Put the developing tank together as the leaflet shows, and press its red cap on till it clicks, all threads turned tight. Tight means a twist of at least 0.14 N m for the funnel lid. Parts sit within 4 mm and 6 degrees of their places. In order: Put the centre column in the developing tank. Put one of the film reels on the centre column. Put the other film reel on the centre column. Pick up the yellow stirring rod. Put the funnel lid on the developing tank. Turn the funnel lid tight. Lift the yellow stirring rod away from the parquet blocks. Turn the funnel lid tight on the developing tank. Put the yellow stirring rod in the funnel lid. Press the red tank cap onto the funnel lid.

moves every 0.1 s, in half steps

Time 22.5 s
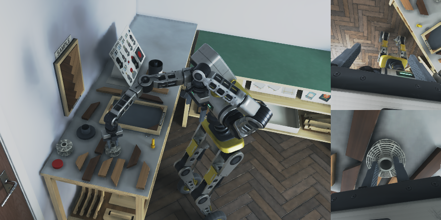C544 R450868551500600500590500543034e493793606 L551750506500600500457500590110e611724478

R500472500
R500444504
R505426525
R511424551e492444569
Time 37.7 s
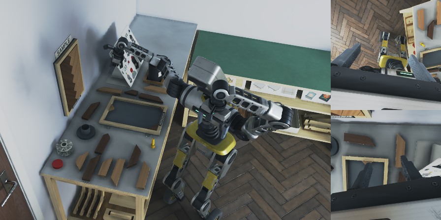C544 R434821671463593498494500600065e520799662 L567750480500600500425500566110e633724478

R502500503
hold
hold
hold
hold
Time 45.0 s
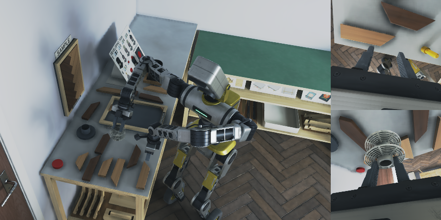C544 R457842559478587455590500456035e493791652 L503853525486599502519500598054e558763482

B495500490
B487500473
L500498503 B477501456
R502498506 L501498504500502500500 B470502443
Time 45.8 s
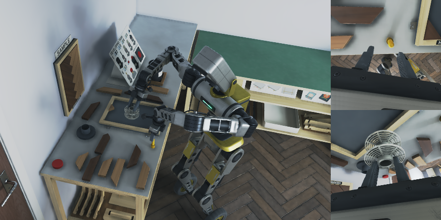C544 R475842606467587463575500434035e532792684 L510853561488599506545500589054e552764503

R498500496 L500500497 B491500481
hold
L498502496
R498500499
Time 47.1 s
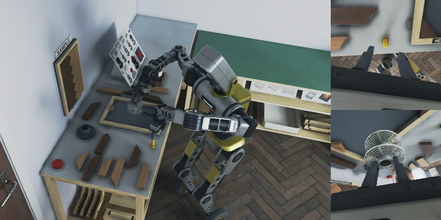C544 R478840617466587463574500433035e543793689 L510853562488599506546500589054e552764506

R518482599e597524513
R518482606
R518482606
R519482607e571512497
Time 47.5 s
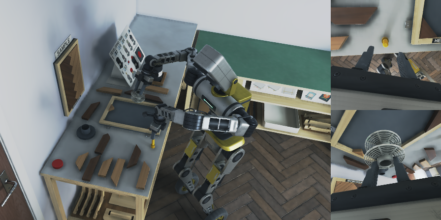C544 R481836639466587463574500433035e563797691 L510853562488599506546500589054e551763506

R520480606e559516493
R519480604
R518480606
R519482607
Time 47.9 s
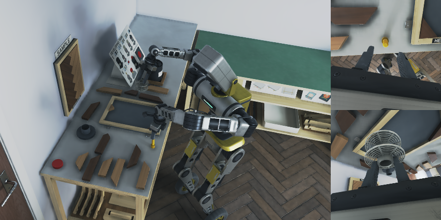C544 R485832662466586463574500433035e574799689 L510853562488599506546500589054e552763506

R519482607e518504496
R518480606
R519480604
R523482605
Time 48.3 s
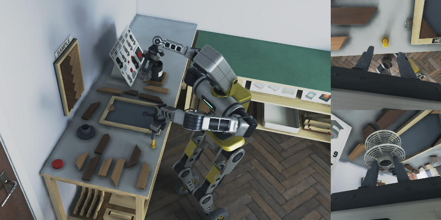C544 R490828685466586463574500433035e576798689 L510853562488599506546500589054e552763506

R530484603
R540486599e502490501
R550488595e506494499
R562492589
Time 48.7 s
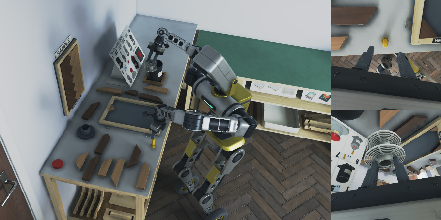C544 R499825705466586463574500433035e577796689 L510853562488599506546500589054e552764506

R572496581
R583498574
R586500569
R586500566
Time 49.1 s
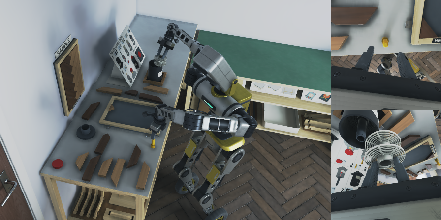C544 R517824721466586463574500433035e581792688 L510853562488599506546500589054e552764506

R581502563
R566502549
R547500534
R524500517
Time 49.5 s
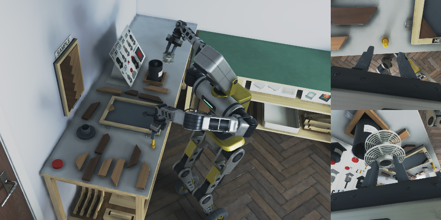C544 R529824731466586463574500433035e582789688 L510853562488599506546500589054e552764506

R508500506
hold
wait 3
R497500500
hold
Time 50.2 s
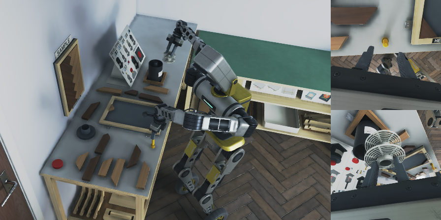C544 R529824731466587463574500433035e582789689 L510853562488599506546500589054e552764506

hold
hold
R473502500e478508507
R444504502
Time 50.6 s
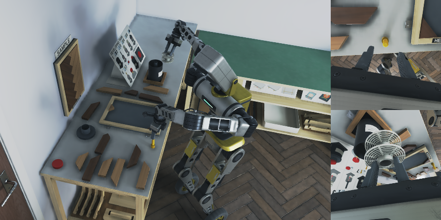C544 R526825731466586463574500433035e580789689 L511853562488599506546500589054e552763506

R419504504
R412504503
R423504501
R444504502
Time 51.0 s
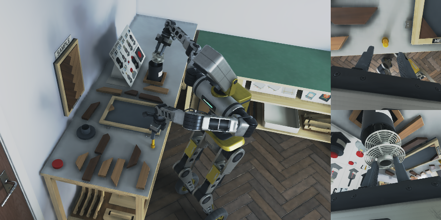C544 R509826732466587463574500433035e566788691 L510853562488599506546500589054e552763506

R472510502
R490518500
R500522500
R503522500
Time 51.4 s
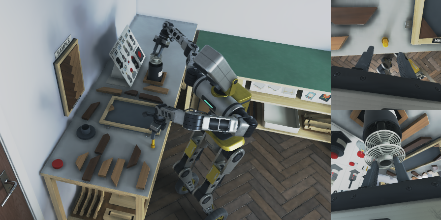C544 R506829732466587463574500433035e564790691 L510853562488599506546500589054e552763506

R503522500
R500518500
R500510500
R500504500
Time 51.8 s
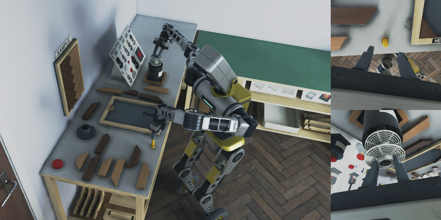C544 R507833732466587463574500433035e564791691 L510853562488599506546500589054e552763506

hold
hold
R500520500
R500544500
R500560500
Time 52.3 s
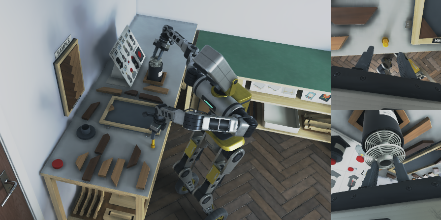C544 R507837731466587463574500433035e564794691 L510853562488599506546500589054e552763506

R500562500
R500552500
R500538500
R499520502
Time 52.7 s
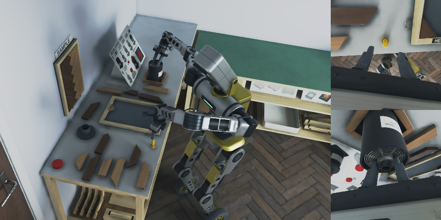C544 R507848732466587463574500433035e563798690 L510853562488599506546500589054e552763506

R500506500
hold
hold
R502500501500500500510 L496526502500500500493e492534494
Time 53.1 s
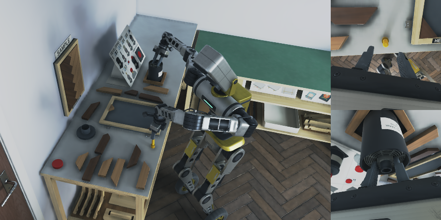C544 R507849731466587463574500433035e563799690 L510853562488599506546500589054e552763506

R500500500500500500509 L493552503500500500485e486564492
L490566503e486572495
R498496499 L490564503e489568502
R498472499 L493552503e493552503
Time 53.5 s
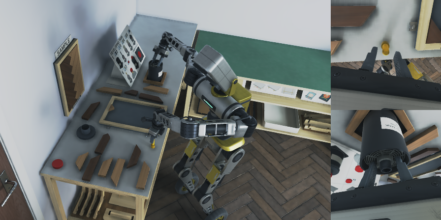C544 R507849731466587463574500433044e563799690 L509865563488599506546500589039e549777505

R494446491500500500510 L494538501e496542502
R473448461500502500500 L496520499e501524496
R452468429500504500509e539514493 L500508500500500500470
R439486410500504500500e530526492 L500500500
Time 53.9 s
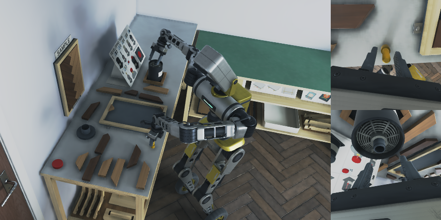C544 R501840724466587464573500432063e568797690 L508870563488599506546500589037e548783505

R436494407500506500510
R436500407
R437502406497504500507 L500494500
R435504405497506500500e488512499 L500472500
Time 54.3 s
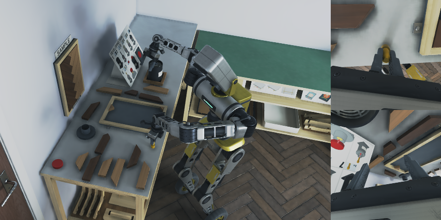C544 R488839704465587465571500429080e570800689 L508870563488599506546500589015e548783505

R434504406499506502504e480510500 L500446500500500500504
R436506407500504500500e472504502 L501428498496500492500
R437510409500504500500e464504502 L504424498493500485500
R436514407499504502500 L503446500493500483500
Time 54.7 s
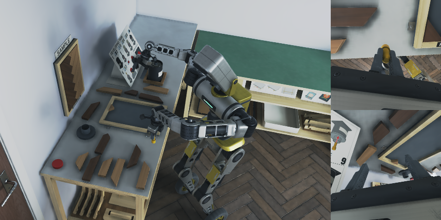C544 R474841684464587467568500426084e565802690 L508856563493600504546500589015e549776504

R437516406499504502500 L503474500492500484500
R439518407500506500500 L503492500
R437520409e440488499
R437520409500504500500e430488494
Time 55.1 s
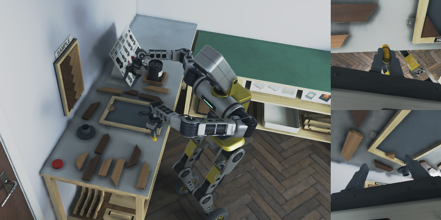C544 R461845664463587468565500424084e553799690 L509853563500600500546500589015e549775507

R437518409499506502500e424484490
R437520409e422478486
R437520409500504500500e416472480
R437520409500506500500
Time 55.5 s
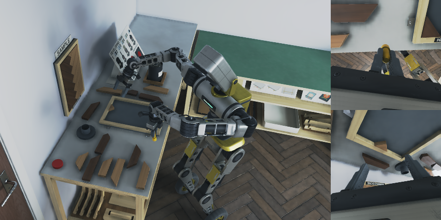C544 R448849644462587469562500422084e536795687 L509853563500600500546500589015e549775507

R436518410
R438518411500504500500
R439520410500506500500
R437520409499506502500
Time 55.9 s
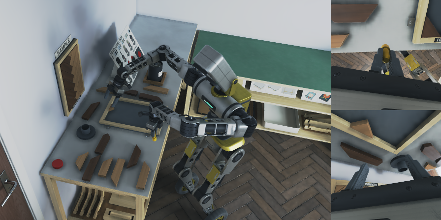C544 R434853625461587471559500420084e516786676 L509853563500600500546500589015e549775507

R437520409499506502500
R437520409
R437520409502504501500
R436520410502506501500
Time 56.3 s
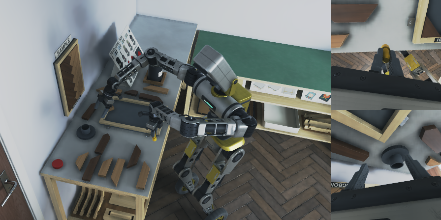C544 R421858605459587472557500418084e499783658 L509853563500600500546500589015e549775507

R438518414500506500500
R451514431499504502500
R464510450
R480506476
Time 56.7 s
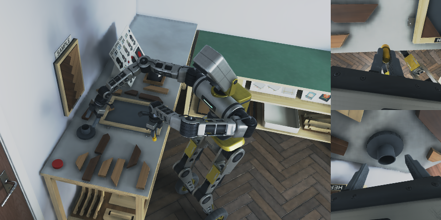C544 R411861589458587473554500416084e490786640 L509853563500600500546500589015e549775507

hold
R499500502500502500500
hold
hold
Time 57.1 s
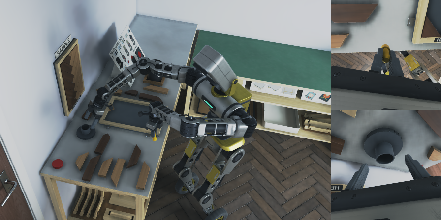C544 R410861588458587473554500416084e490786639 L509853563500600500546500589015e549775507

R488520496500500500493
R477542491500500500487
R475552487
R475548487
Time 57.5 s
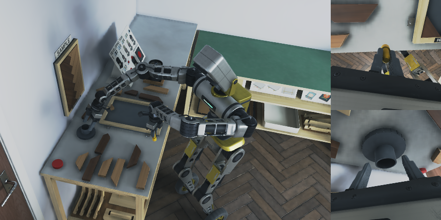C544 R406868587458587473554500416071e488792632 L509853563500600500546500589015e549775507

R480540490
R486530492
R491516496
hold
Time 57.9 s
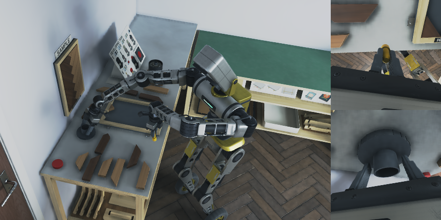C544 R403875585458587473554500416071e488799625 L509853563500600500546500589015e549775507

hold
R500500500500500500472
R500500500
hold
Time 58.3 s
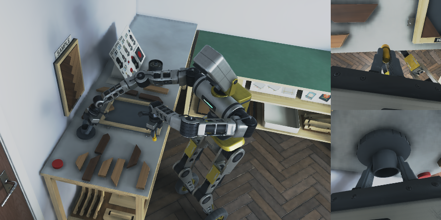C544 R403875585458587473554500416051e488799624 L509853563500600500546500589015e549775507

hold
R500494500
R502470501
R504440505
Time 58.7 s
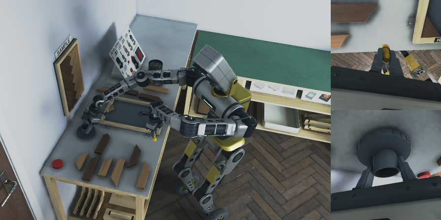C544 R403872585458587473554500416051e488797626 L509853563500600500546500589015e549775507

R517420522500498500500
R534422542
R552440564500496500500
R566462576e544460610
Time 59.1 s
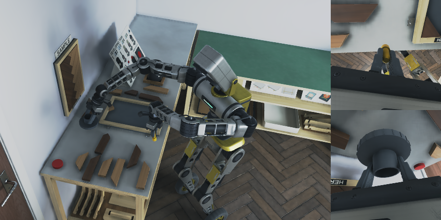C544 R409857593458586473555501416051e491785643 L509853563500600500546500589015e549775507

R573474584500496497500e555474608
R573474584500494497500
R572476586501494498500
R570474584500496500500
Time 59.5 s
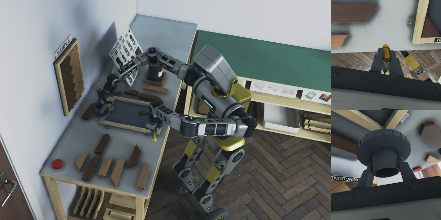C544 R425851611459587471558500418051e504782665 L509853563500600500546500589015e549775507

R570474584500496500500
R570474584500494500500
R570474584501494498500
R570474587501496498500e596542551
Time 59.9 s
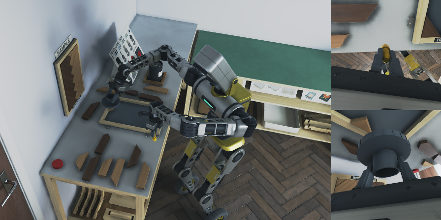C544 R439846629460587470560500420051e523788681 L509853563500600500546500589015e549775507

R570474587501496498500e594546540
R572474586498494499500e594546530
R570474584500494500500
R570474587501496498500
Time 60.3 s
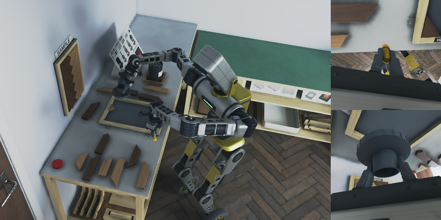C544 R454840647461586468563500422051e544798688 L509853563500600500546500589015e549775507

R570474587501496498500e582524509
R570474587500494500500e576524503
R570474587500494500500e572518500
R570474587501496498500e566510498
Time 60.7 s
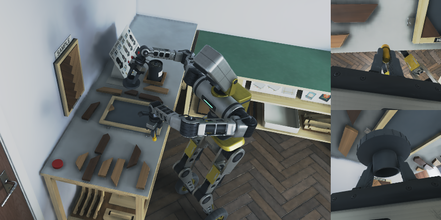C544 R469834665462586467566500424051e560802690 L509853563500600500546500589015e549775507

R570476587501496498500e560506496
R570478587500494500500e553506494
R572482588e549502493
R573486587501496498500e543496494
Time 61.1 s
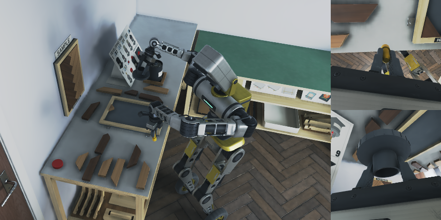C544 R484830683463586466568500426051e572804688 L509853563500600500546500589015e549775507

R573492587501496498500e539496493
R572498588500494500500
R572504588 L500500500
R572508588500496500500
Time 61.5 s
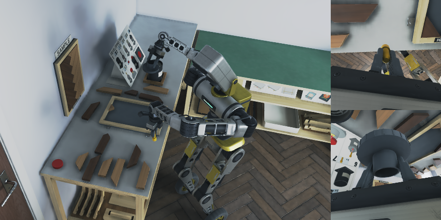C544 R499829702464586465570500429051e580803687 L509853563500600500546500589015e549775507

R572510586501496498500e510490500
R572510586501496498500
R570510584500496500500
R567508582500496500500
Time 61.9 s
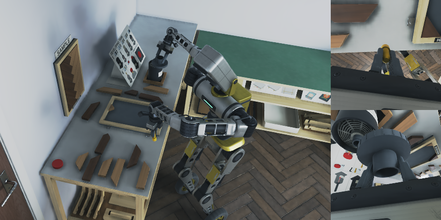C544 R515831720465586463572500431051e581799687 L509853563500600500546500589015e549775507

R554508566501496498500
R538506547
R520504524
R506500509
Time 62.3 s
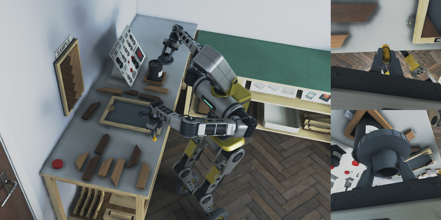C544 R524832730466586463574500432051e578795689 L509853563500600500546500589015e549775507

hold
hold
R477500501
R454500502
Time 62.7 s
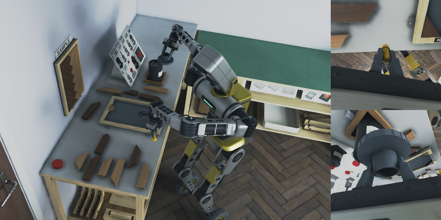C544 R522832731466587463574500432051e577795689 L509853563500600500546500589015e549775507

R437500502
R432498503
R442498503
R457502501
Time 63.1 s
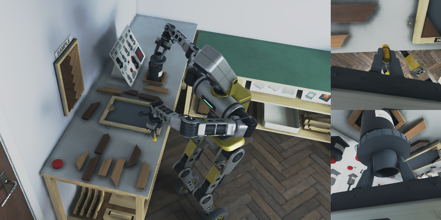C544 R509832731467587463574499432051e566793691 L509853563500600500546500589015e549775507

R477512501
R492520501
R500524500
R500524500
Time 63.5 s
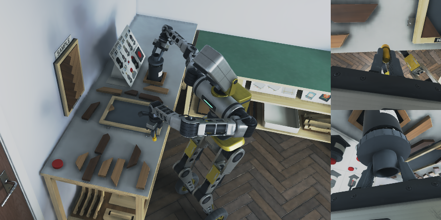C544 R506836731466587463574500432051e563794691 L509853563500600500546500589015e549775507

R502522501e497518498
R502518501
R500514500
R501514498
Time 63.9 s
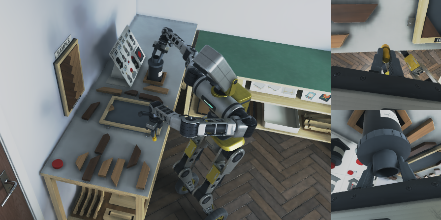C544 R506840731466587463574500432051e563797691 L509853563500600500546500589015e549775507

hold
hold
hold
R499500502
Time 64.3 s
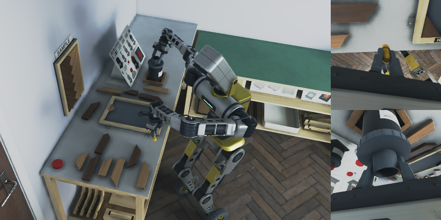C544 R506841731466587463574500432051e563798691 L509853563500600500546500589015e549775507

hold
hold
hold
R500496500502500501515
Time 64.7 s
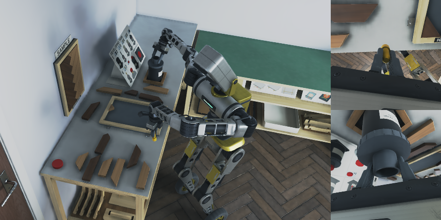C544 R506841731467587463574499432051e562798691 L509853563500600500546500589015e549775507

hold
R502496501
R502500501503498500500
R502504501516486494500
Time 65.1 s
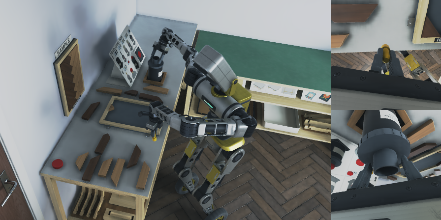C544 R506841731466587464574500433066e563798691 L509853563500600500546500589015e549775507

R502506501531472488500
R503506502543456484500
R505506503547442482500
R507504505544428480500
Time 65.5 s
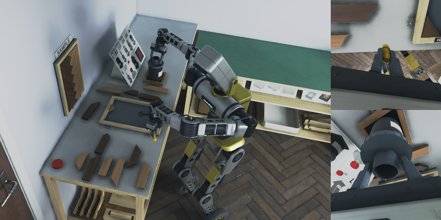C544 R507842732484597483591507460066e567794691 L509853563500600500546500589015e549775507

R502502504537418482500e498476503
R500500503527410487500
R502500501516408492500e500492500
R502500501507422497500
